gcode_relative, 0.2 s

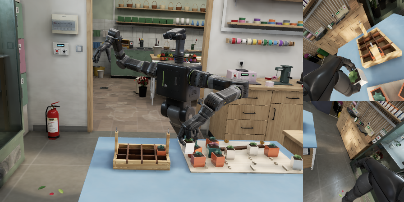R 325 -437 410, 0 0 -100, 100 0 0, 96, tips 15 -12 123, 21 106 124, 4 106 125, -13 107 122, -28 104 102. L 508 506 152, 0 0 -100, -88 47 0, 40, tips 15 -18 124, 24 -73 125, 6 -74 125, -10 -42 58, -22 -41 52. Base. Camera 1499 1213 657, -69 -67 -26, -71 71 5

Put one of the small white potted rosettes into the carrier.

T1 G91 G1 X0.4 Y-0.2 Z-0.2
T2 G91 G1 X25.3 Y-40.0 Z2.2 A0.0 B0.0 C-6.8 S25.6
